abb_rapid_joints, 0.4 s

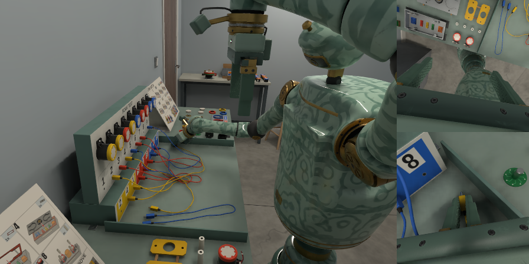R joints 18 42 0 78 35 -63 49, 541 -589 17, 59 -39 -71, -54 -84 1, 12. L joints 159 43 -112 102 -91 133 -173, 348 220 491, 0 0 -100, 0 -100 0, 110. Torso joints 360. Base. Camera 431 711 620, -1 -93 -38, -100 0 4
T_ROB_R: MoveAbsJ [18.2,41.9,-0.1,78.3,35.5,-62.9,48.7], vmax, fine, tool0;
T_ROB_R: g_MoveTo 11.8;
T_ROB_L: MoveAbsJ [158.7,43.2,-111.7,101.5,-90.9,132.6,-172.5], vmax, fine, tool0;
T_ROB_L: g_MoveTo 110.0;
Set_torso [360.4];
Set_base [0.0,0.0,0.0];

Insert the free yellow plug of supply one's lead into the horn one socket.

T_ROB_R: MoveAbsJ [17.4,43.4,2.2,85.0,39.3,-70.7,51.4], vmax, fine, tool0;
T_ROB_R: g_MoveTo 0.0;
